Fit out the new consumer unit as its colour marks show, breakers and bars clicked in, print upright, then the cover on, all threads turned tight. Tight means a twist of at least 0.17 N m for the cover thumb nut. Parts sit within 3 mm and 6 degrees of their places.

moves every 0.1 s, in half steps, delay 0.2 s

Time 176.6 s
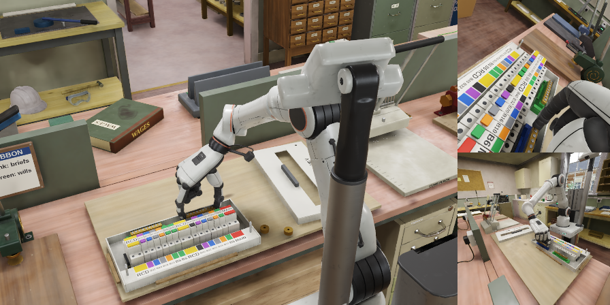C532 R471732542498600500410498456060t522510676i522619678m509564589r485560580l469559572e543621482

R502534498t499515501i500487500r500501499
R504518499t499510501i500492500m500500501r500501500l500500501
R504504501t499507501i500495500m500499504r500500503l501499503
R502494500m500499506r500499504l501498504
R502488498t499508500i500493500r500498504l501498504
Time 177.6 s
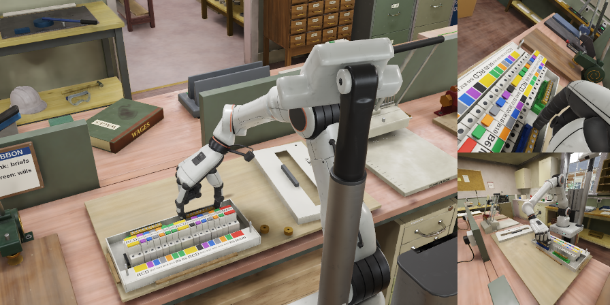C532 R471732542499600500410499456060t522510677i522619678m509563595r486559585l469557577e543621481

R500496498t500499500i499500500m500500501r500499501l500499501
Rt500498500i500501500m500500501r500499501
R502494500t500498500i500502500
R502486500t500498500i500502500
R502472498t500498500i500503500
R502456498t500492500i500509500m500499504r500500503l500500502
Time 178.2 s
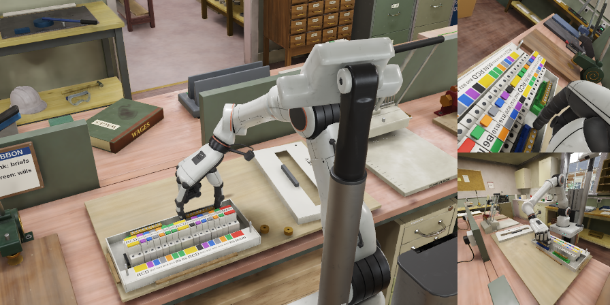C532 R471731542498600500410498456063t522508677i521622678m509563595r486559585l469557577e543620481

R502444498t499493500i500510500m500499507l501498504
R502444498t499495500m500499507
R502452498m500500506r500500503l501499504
R502470498r500500503
R500486500
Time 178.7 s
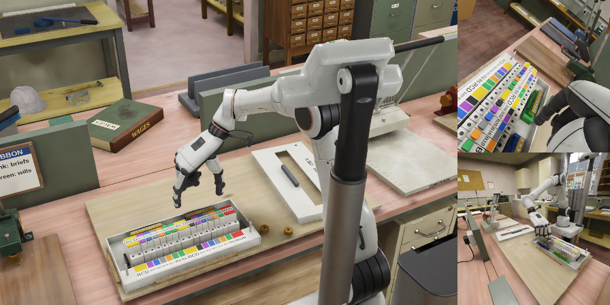C532 R471718542498600500410498456076t521500677i521632678m509562603r486559588l470555581e546618477

Rm500500501r500500503l500500502
hold
Rr500499502
Rl501501501
R502498498r500499501
R503496496
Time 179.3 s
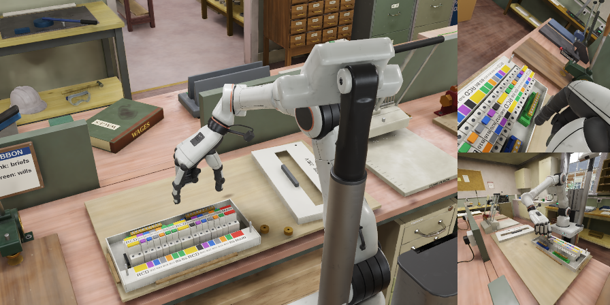C532 R471716542498600500410498456076t521500677i521632678m509562605r486558593l470555585e546618477

hold
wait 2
Rt500498500i500504499m500500502
Rt500486498i502518493m499503514r499500508l500499502
Rt498469491i504533484m497535544r497515540l501499520
Rt499458481i507541477m496590550r495563563l495529557
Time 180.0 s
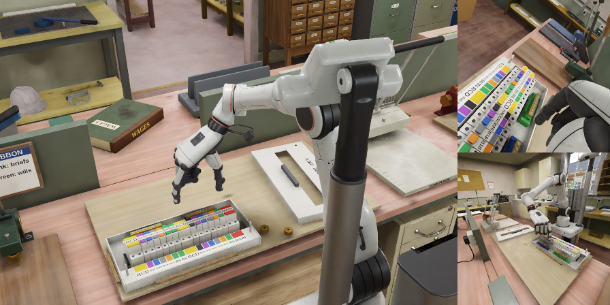C532 R471716542498600500410498456078t521499677i521634678m509562606r486557594l470556585e546618476

Rt503463477i507533478m498609529r496616544l488589554
Rt500478482r498606513l484618514
Rt500490489i502509492m501536492r502563489l490590481
Rt499496495i500504496m500517492r502520491l498539474
Rt500498497r501511493l501512487
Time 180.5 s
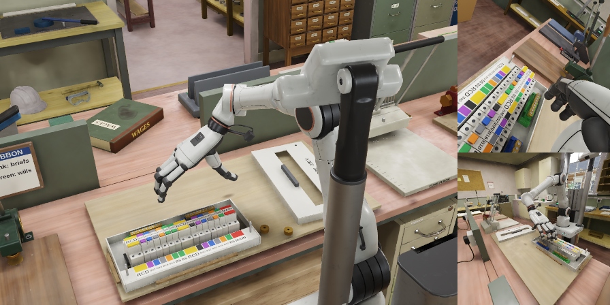C532 R471716542498600499410498456136t521449652i530682650m506675654r482675650l455666631e546618476

R515498505t500505503i500494507m500499505r500499504l504498502
R537498518500502502500t500510508i500488512m500489512r499491511l504492508
R563500533499504504500t500512511i500488512m500488512l503491510
R586500548499504506500t500511510i500494506m500494505r500495505l501498503
R599498555499504506500t500506505i500495504m500495504r500496503l500499501
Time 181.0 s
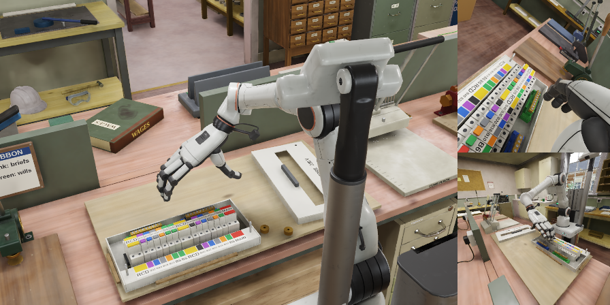C532 R476716545497600499410497457136t521454655i530676657m506676659r482676654l459669628e547618477

R608498559499506506500t500503502i500496503l500498502
R610500560497506505500
R608502561497504505500t500501501
R606502561499504504500t500502501
R606500559499506504500t500498499
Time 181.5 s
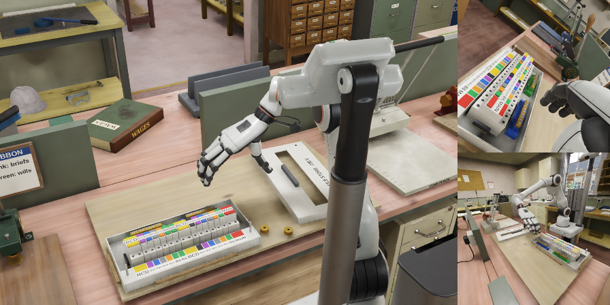C532 R503716560490599498409490461136t521462662i530669663m506669664r482670659l460665633e555619483

R608500559499506504500t500501501i500497502m500498501
R606502559499506504500t500499500i500501500m501500500
R606504559499504504500t500505502i500499500m500499500
R608508561499504504500t500501500i500501500m500501500
R604518558502506502500
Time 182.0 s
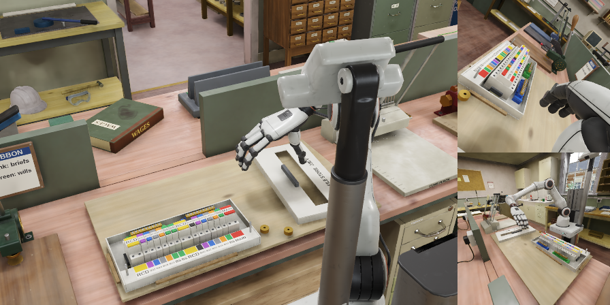C532 R531716577483599498408483465136t521463663i530668664m506668665r482670659l460665633e565626495

R595528554502506502500i500501500m500501500
R577536542500504502500
R548542526
R522532511502500498500
R505514503502500498500
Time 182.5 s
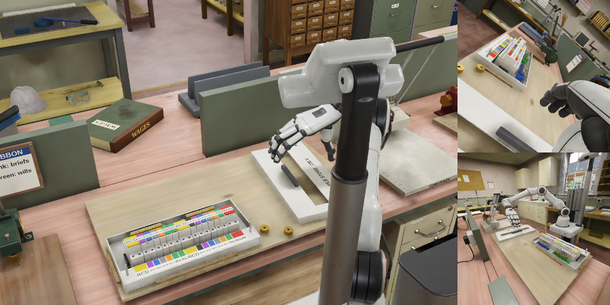C532 R556723591478598498407478469136t521464663i530668664m506669665r482670659l460665633e577640509

hold
R498498498
hold
R498508498
R496528499502500498500
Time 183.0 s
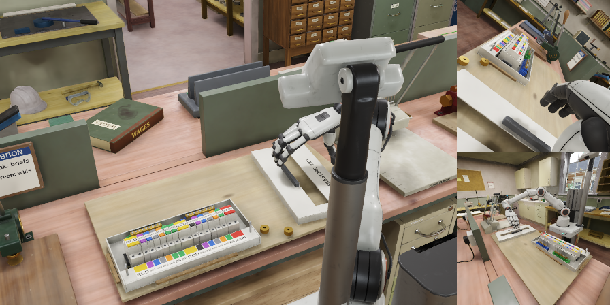C532 R557726592479598498407479469136t521464663i530669664m506669665r482670659l460665633e578643511

R495542497
R496540497
R498528498
R500518498
R500508498
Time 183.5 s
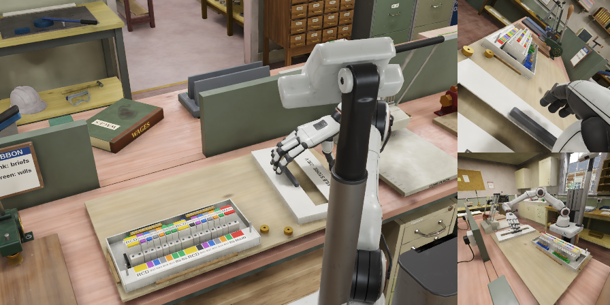C532 R557735592479598499407480469136t521464663i530669664m506669665r482670659l460665633e578644513

hold
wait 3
R498498498
R496498497
hold
hold
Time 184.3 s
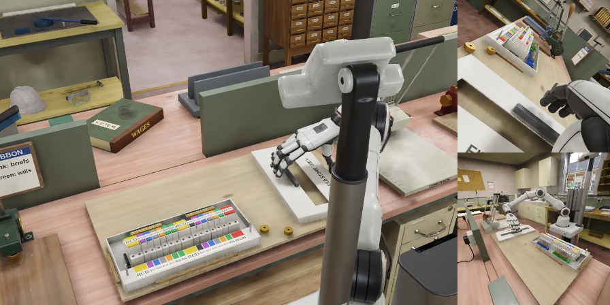C532 R557737592479598499407480469136t521464663i530669664m506669665r482670659l460665633e578645513

hold
Rt500505503i500494505m500494505r500495504l500493506
Rt500511507i500488509m500489509r500489508l500488510
Rt500512507i500487509m500488509r500488509l500487510
Rt500507505i500486509m500487508r500488508l500488508
Rt500496498i500487506m500486505r500489507l501490506
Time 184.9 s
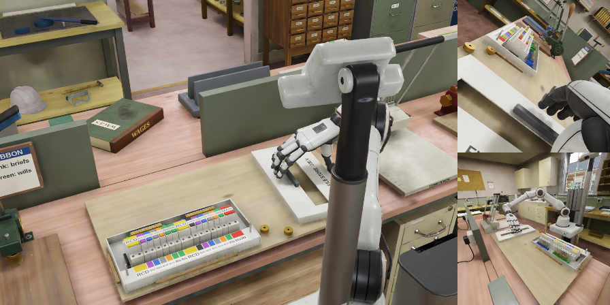C532 R556737592479598499407480469136t521473669i530659671m506660673r482661666l460654642e578645513

Rt501489493i500487505m500487504r500488504l501489506
Ri500489502m500488501r500488502l500493504
Ri500491501m500489501r500489500l500496502
Ri500496500m500488500r500487500l500498501
Ri500503500m500488500r500487500l501495502
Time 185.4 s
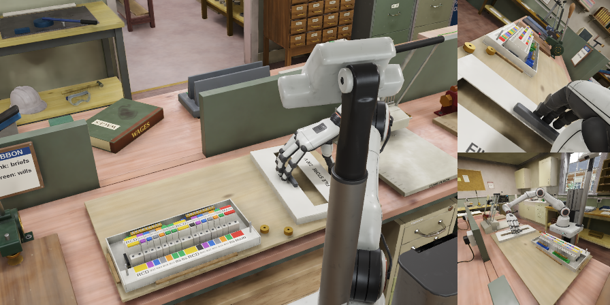C532 R556737592479598499407480469136t522464663i529640678m506640678r482642672l460641649e578645513

Rt500506503i500497501m499500500r500495500l500498501
Rt500515506i500490501m500500501r500497501
Rt500523509i500484502m500499501r500501500
Rt500523508i500487501m500495500r500497500
R499500496t500520508
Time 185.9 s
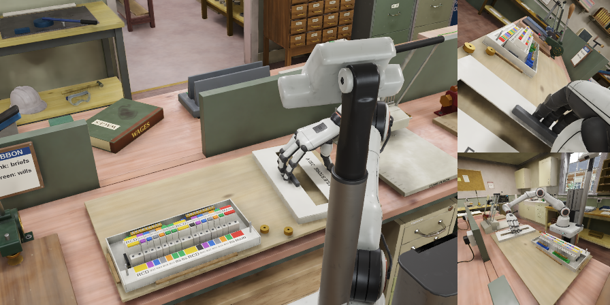C532 R556736592479598499407480469136t521469665i529635679m506636679r482635673l461635652e578645513

Rr500494501
Ri500487502r500493501
Rt501517507
hold
R497488495
R497462495
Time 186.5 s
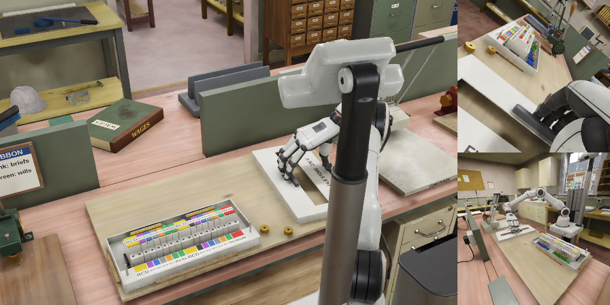C532 R557736592481598500407482469136t521471666i530636679m505636678r482636673l461635652e578644513

R488434487499504504500
R476416479499510504500t500512505m500496500
R462414466500516502500t499506502i500498500m501500500r500504500
R450426455498522502500t499504501
R452450457498520502500t499474488i500509497m500498499r500499499l500496502
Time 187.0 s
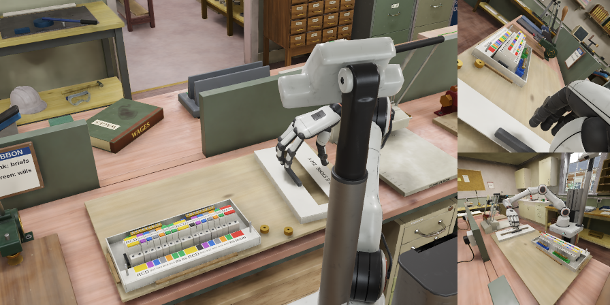C532 R552719588480598501405481475116t522489674i529623681m506630678r482630673l461635652e575634504

R474478476500510502500t500477491m500498500
Rt500489497i500505498
Rt500508505i500499500r500499500
R502498500500500500500t500507504
Rt500506503
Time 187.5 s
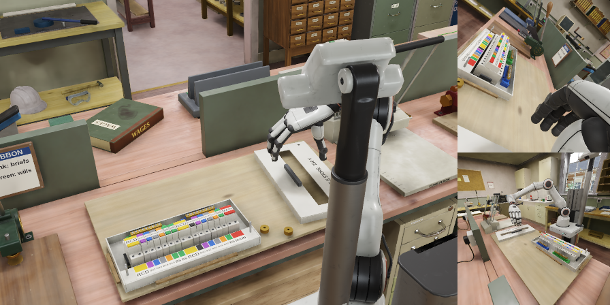C532 R545713583479598502403480485133t521474670i530630678m506628678r482629672l461632653e572626495

Rt500508504
Rt500512505
Rt500512504
Rt500511502
Rt500510501
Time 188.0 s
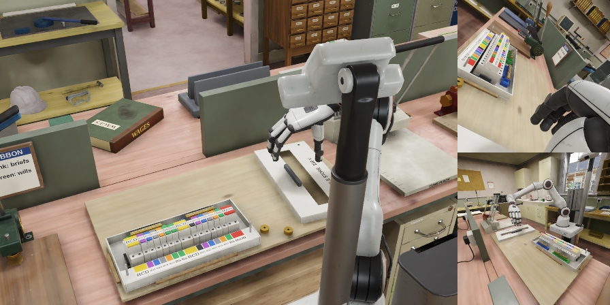C532 R545713583480598502403480485119t521488676i529628678m506628678r482629672l461632653e572626495

Rt500511500
Rt500510500
Rt500505501i500496500m500497500
Rt500498500i501500500m499500500
R506498501500498500500t500494499i500508500m500508500r500507500l500506498
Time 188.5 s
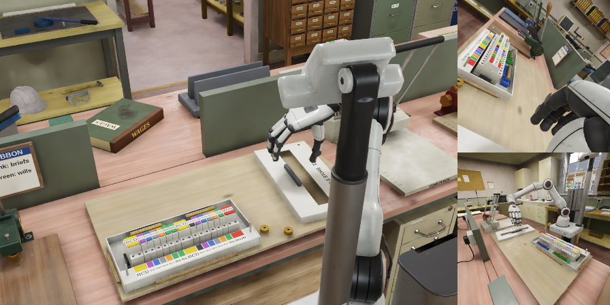C532 R546713583480598502403480485103t521504677i529627678m506628678r482629672l461632653e572626495

R518498510500494500500t500489499i500514500m500514500r500512500l500510496
R532500521500490500500t500486499i500516500m500517500r500516500l500512494
R545502532500486500500t500484497i500517497m500517498r500514499
R550514535500484500500t500484494i500516494m500518495r500518495l500513492
R545540532500486500500t500483491i500516491m500515492r500518492l501512492
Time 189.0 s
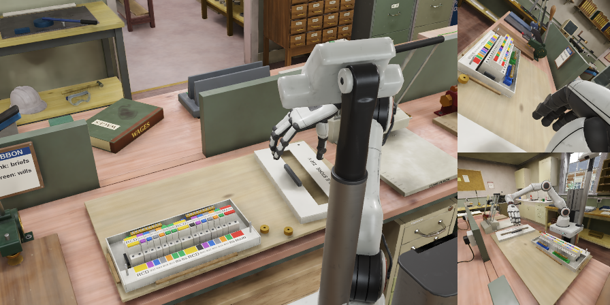C532 R551713587479598501404480479133t521489676i530644678m506643678r482643673l461642648e574629499

R532558521500488500500t502482490i500517488m500516489r500519488l500516489
R516556510t500487492i500515489m500513491r500513491l499513490
R504538501t496493495i500509492l499510492
R500518498t499497498i500505497
Rt500499499
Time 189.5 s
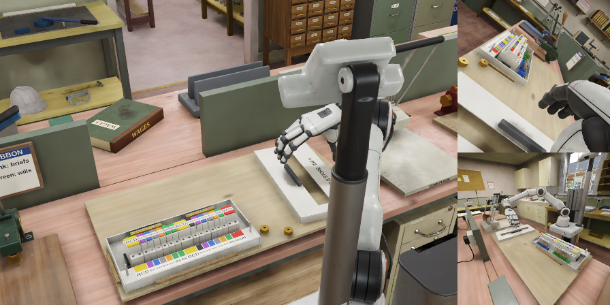C532 R559725593479598499407479469136t521465664i530667664m506669665r482669660l460663634e579643512

R498498498500500500500
R498496498
hold
R500506498
R499526496
R499540496
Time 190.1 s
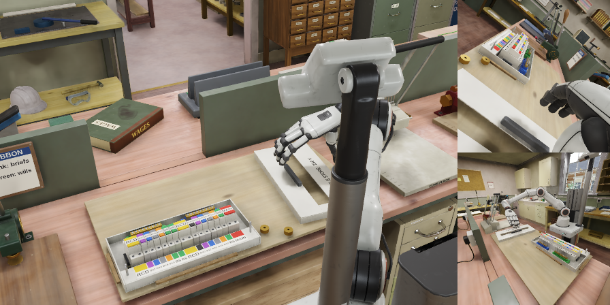C532 R559726593479598499407479469136t521464663i530669664m506669665r482670659l460666632e579643512

R499542496
R499534496
R498520498
R500508498
R500502498
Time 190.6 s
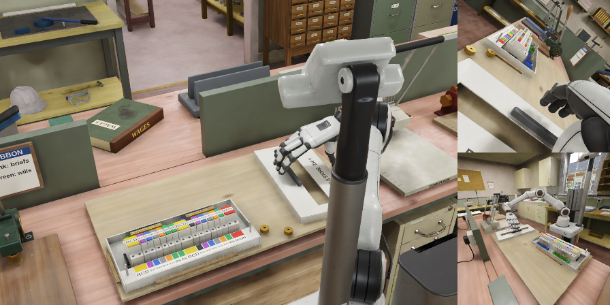C532 R559736593479598499407479470136t521464663i530669664m506669665r482670659l460666632e580646514

hold
hold
Rt500505503i500495504m500495504r500495504l500494505
R500498498t500510506i500489508m500489508r500489508l500489509
Rt500512507i500487509m500487509r500487509l500488509
Ri500486508m500487508r500487508l500489508
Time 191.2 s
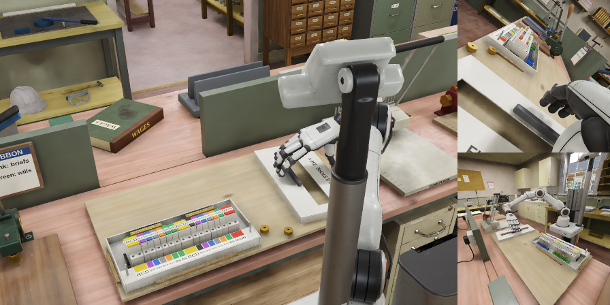C532 R559737593479598499407479469136t521468666i530664667m506665668r482666663l460660636e580646514

Rt501502502i500487507m500487506r500488506l500490507
Rt501490494i500488505m500488504r500488504l500490506
Rt500488493i500489503m500489502r500489502l500491505
Ri500490501m500489500r500490501l500493504
Ri500490500m500488500r500488500l500497502
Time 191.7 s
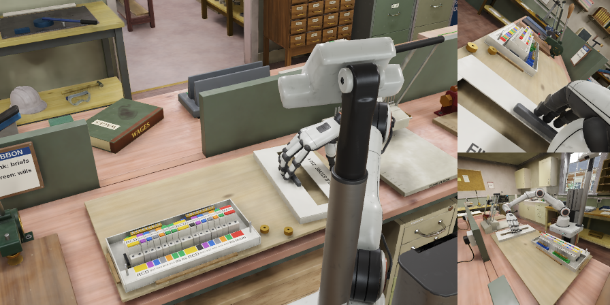C532 R559737593479598499407480469136t522467666i530644678m506645678r482645672l460643648e580646514

Rt500499499i500502500m500488500r500488500
Ri500501500m500501500r500496500l501496502
Rt500508504i500497501m500501501r500498500l501495502
Rt501516507i500488501m500499500r500499500
Rt501523509i500485502m500494500r500496500
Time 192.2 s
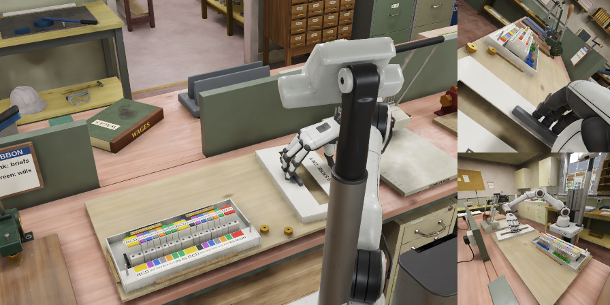C532 R559737593479598499407479469136t521464663i530638678m506636678r482634673l461637651e580646514

hold
hold
Rt499516507i499487502
hold
hold
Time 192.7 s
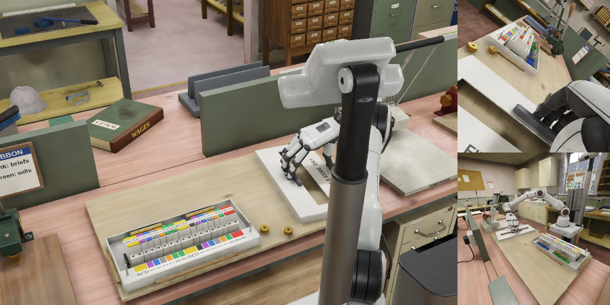C532 R559736593480598499407481469136t522470665i530636679m506636678r482636672l461635652e579646514

Rt498513505i500488501
Rt498510504i500490501m500496500
Rt498507503i500492501m500498501
Rt498505502i500494501
Rt498503501
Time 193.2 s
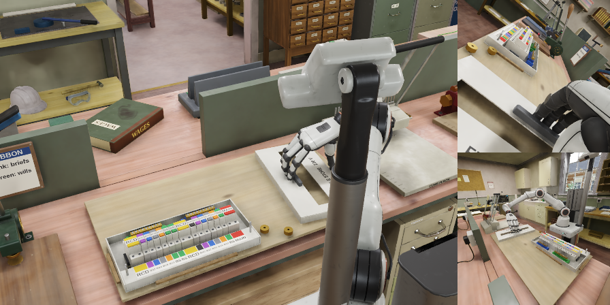C532 R559736593479598499407479470136t522473668i529634679m506635678r482635672l461635652e580646514

Rt498502500i500494501m500498500
Rt498502500
Rt498503501
Rt499506502i500493501m501498500l500499501
Rt499508503i500492501
Rm500497501r501495501
hold
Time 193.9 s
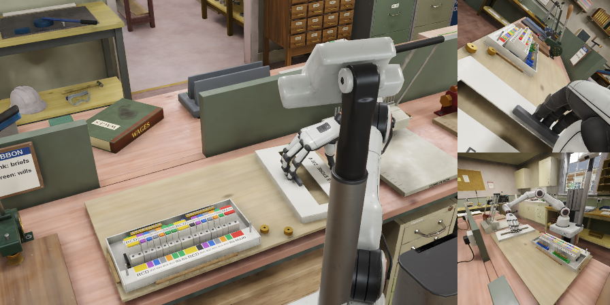C532 R559736593478598499407479470136t521472667i530634679m506634678r482634672l461634652e580646514

Ri500491501m500496500
Rr500496500
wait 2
R498496498
R498494498
R498490498
R500484498t499505502r501495501
R500482498
R500484498
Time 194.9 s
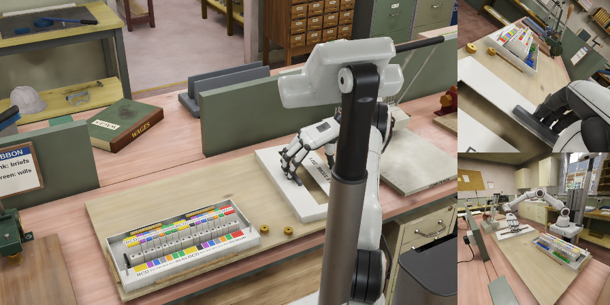C532 R559735593479598499407479469136t521472667i530634679m506634678r482635673l461634652e580646513

R500486498
R498488498
R498492498
hold
hold
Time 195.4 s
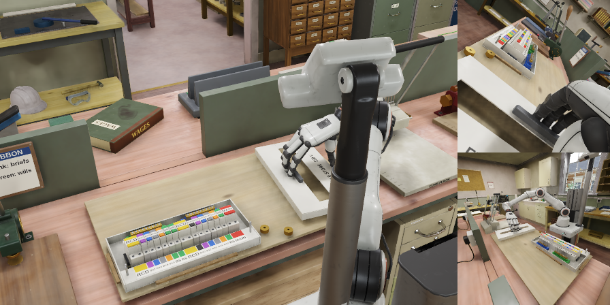C532 R559733593479598499407480469136t521471667i530633679m506634678r483634673l461634652e579645513

R498468498
R495440495500502500500
R483426484500508500500t499505502r500497500
R471428474500512500500
R458436465500516500500
R448446457500522500500
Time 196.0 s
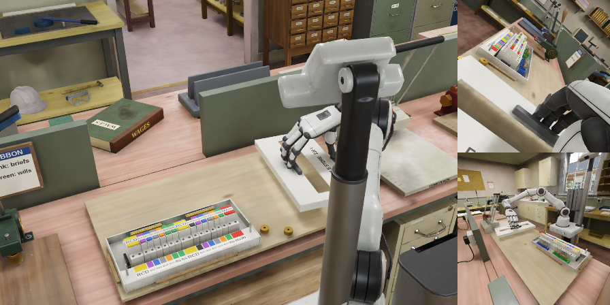C532 R557721591479598500406480473136t521471667i530633679m506634678r482634673l461634652e577637506

R443462449500524500500
R438470446500526502500
R436478444500526502500
R436484446500526502500
R434490443500526500500
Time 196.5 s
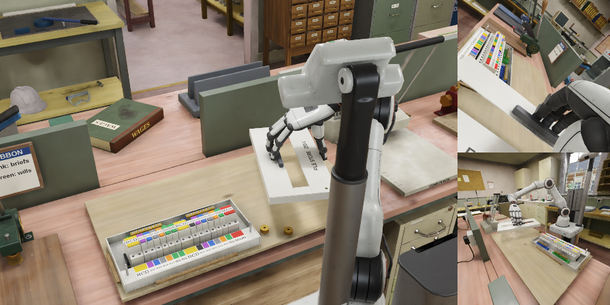C532 R542710579480598504402480494136t521471667i530633679m506634678r482634673l461634652e570620485

R436494444502526500500
R434496443502526502500
R434496443502528502500
R434496443500528502500
R434496443500526502500
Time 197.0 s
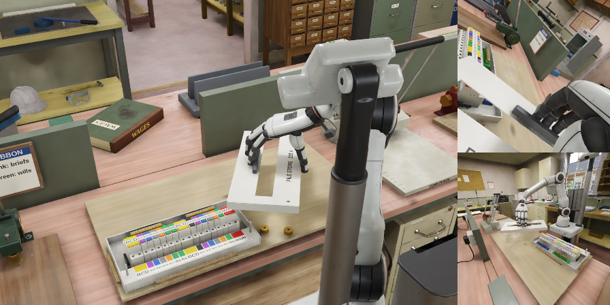C532 R526709566481598508403480517136t521471667i530633679m506634678r482634673l461634652e564613466

R434496443502526500500
R434496445502526500500
R434496445502526502500
R435496448502526502500
R439496451502524500500
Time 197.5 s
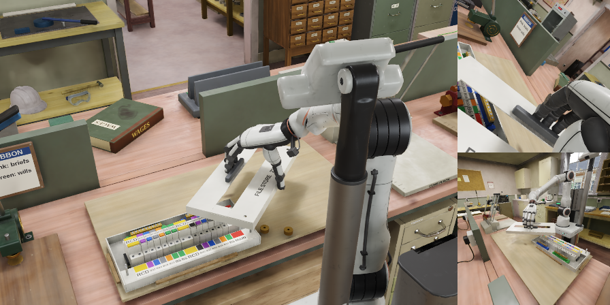C532 R506709550485598513412480544136t521471667i530633679m506634678r482634673l461634652e564610437

R444496454502522500500
R453496460502518500500
R458496465502516502500
R465496472500514502500
R468496475500512502500
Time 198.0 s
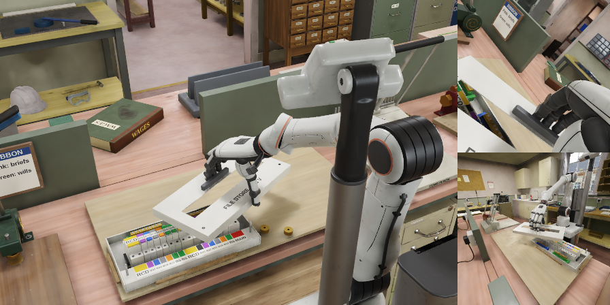C532 R493709539488598516423481561136t521471667i530633679m506634678r482634673l461634652e571612427

R472496478500510502500
R476498479500508502500
R477498481500508502500
R477498481500508500500
R477498483502508500500
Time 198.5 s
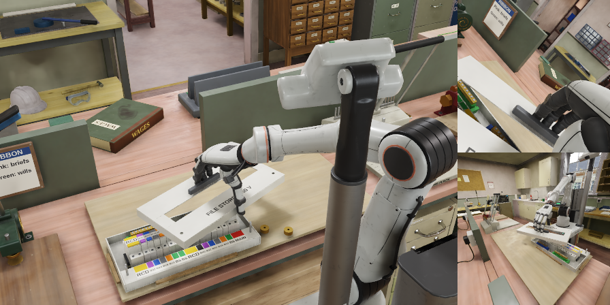C532 R484709532490598518431480569136t521471667i530633679m506634678r482634673l461634652e577613427

R479498483502508502500
R477500481500508502500
R474502478500510500500
R467504473500514500500
R460504467500518500500
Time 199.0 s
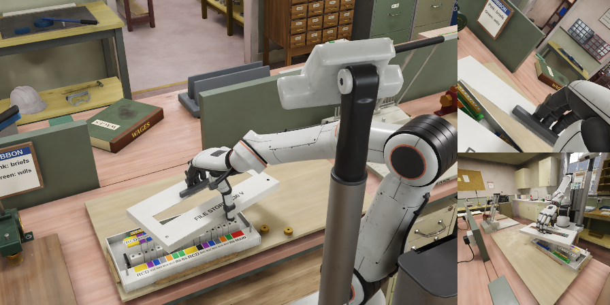C532 R478710527491598519437480575136t521471667i530633679m506634678r482634673l461634652e578612430

R453508462500520500500
R447518458500520500500
R447526460500520502500
R461536470500516502500
R475536481500510500500
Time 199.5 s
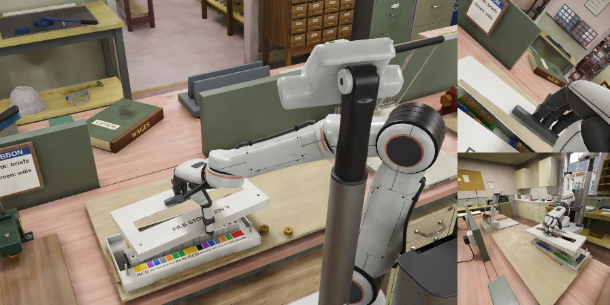C532 R467712518494598520449480584136t521471667i530633679m506634678r482634673l461634652e575611438

R492522490
R498506498
R504498501
hold
R502496500500500502500
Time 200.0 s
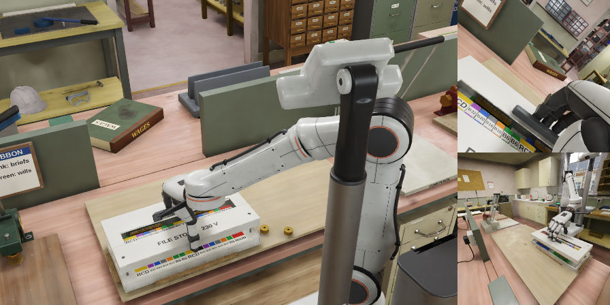C532 R461719514496598521457479588136t521471667i530633679m506634678r482634673l461634652e565610443

hold
R504502499
R506510499
R506516499
R504520501500502500500
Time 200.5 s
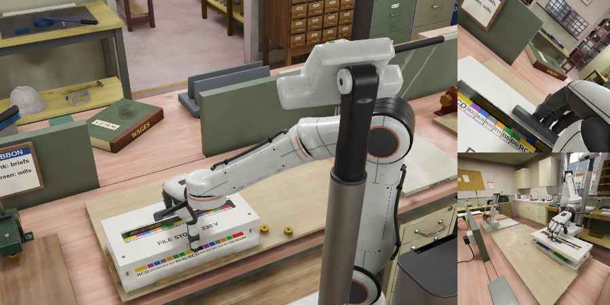C532 R461720514495598521457479588136t521471667i530633679m506634678r482634673l461634652e566610443

R502520500
R502518500
R502516498
R502516498
R502514500
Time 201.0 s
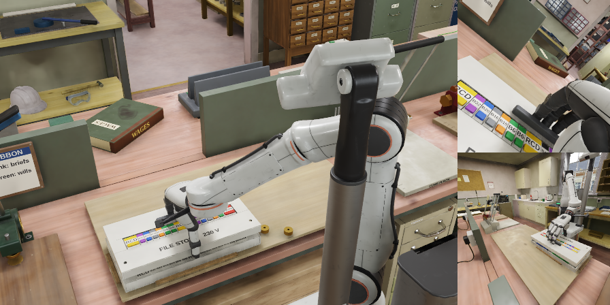C532 R461725514496598520458480588136t521471667i530633679m506634678r482634673l461634652e562610444

R502512500
R502508500
R502506500
hold
Rt500506501m500497501r500496500
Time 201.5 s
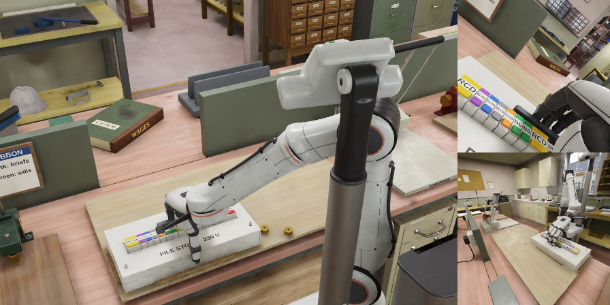C532 R461729514495598521458479588136t521471667i530633679m506634678r482634673l461634652e560610445

hold
hold
R502508498t500506502l500499500
R502510500t500502501i500496500m500499500r500498500
R504508501t500499500i500501500m500501500r500501500l500501500
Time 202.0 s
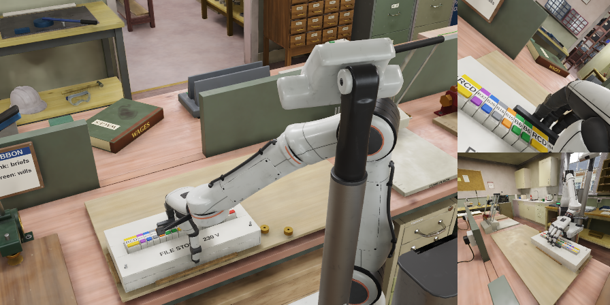C532 R461729514495597522458478588136t522472667i530633679m506633678r482634673l461634652e559610445

R504504501t500498500l500502499
R504500501t500498499i500502500m500502500r500502500l500503499
R502496500t500497499i500501500m500503500r500502500
R502480500t500496498i500503500m500504500r500504500l500504499
R502464500t500488490i500517496m500515500r500515499l499512494
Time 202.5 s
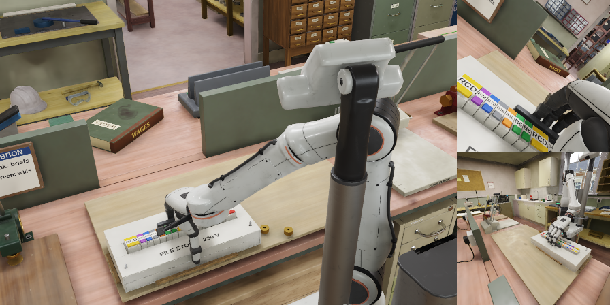C532 R461729514495598521458479588136t522469666i530636679m506635678r482636673l461636651e560610445

R502452500t500482486i500521492m500524493r500525493l500520488
R502452500i500523488m500527488r500525489l500524483
R502462500t500494494i500513491m500517489r500515491
R502476500t500500499i500512492m500510493r500509493
R502490500t499503501r500505496l498508494
